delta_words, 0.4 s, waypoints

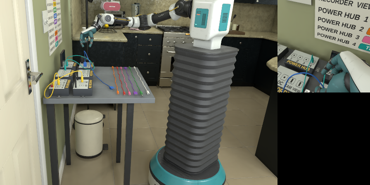R -332 297 1678, 10 87 -49, -98 1 -19, 17, tips 15 24 125, 15 70 125, 7 43 74, -10 40 66, -21 39 60. Base. Camera 1338, 2 34 94, 100 -6 0

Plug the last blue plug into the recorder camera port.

R right 39 up 66 near 56 tipnear 4 ccw 4 tipright 1 close 1t500500500i500500500m500500500r500500500l500500500 B500500500
